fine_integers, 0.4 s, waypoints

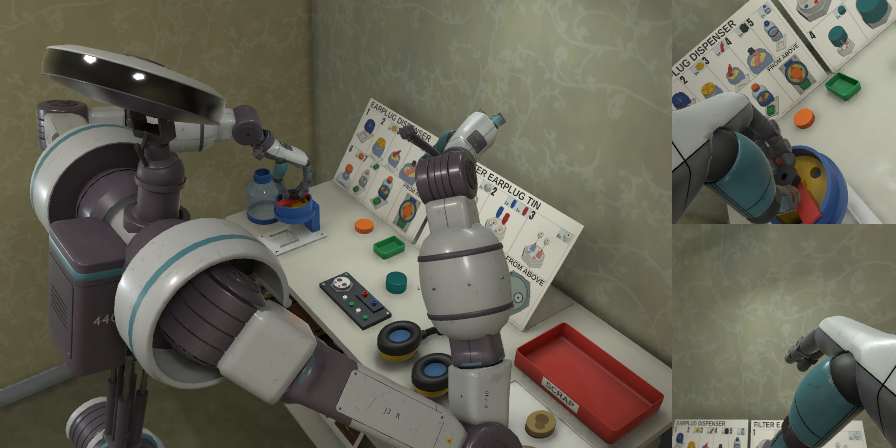R 641 -71 560, 39 74 -55, 89 -15 43, 119, tips 21 -14 152, 30 130 154, 6 130 155. L 628 497 159, 0 1 -100, -97 26 0, 21, tips 21 -36 153, 33 -77 154, 8 -77 154. Camera -253 -874 1193, 49 65 -58, 80 -60 0
64125,-7080,56029,-17641,-18582,-13353,11900,2130,-1356,15192,2995,12960,15360,575,13028,15451,62770,49731,15885,-19124,24851,86,2085,2140,-3577,15286,3339,-7738,15444,837,-7666,15390

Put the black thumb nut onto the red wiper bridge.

64117,-7017,56053,-17639,-18593,-13349,11900,2124,-1353,15192,2996,12954,15362,572,13023,15453,62957,49978,15979,-15575,27199,-16,584,2053,-4884,14932,3233,-7098,15267,889,-7031,15185
